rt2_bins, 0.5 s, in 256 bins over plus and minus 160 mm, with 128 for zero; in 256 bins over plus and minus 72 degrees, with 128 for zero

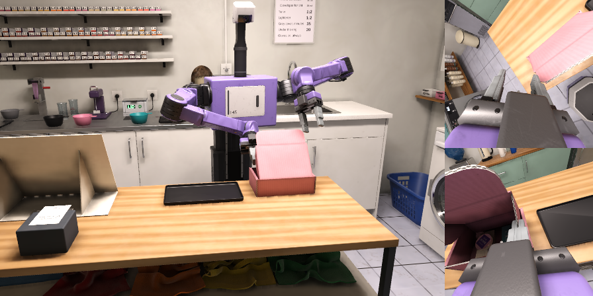R 524 -90 966, 92 -18 -34, -21 -98 -6, 2. L 577 114 1096, 57 -5 -82, -73 -48 -48, 56. Base. Camera 1702 -527 1384, -93 24 -28, 26 97 -1

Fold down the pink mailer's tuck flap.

0 128 128 128 128 128 128 255 119 39 125 148 141 89 104 128 128 128
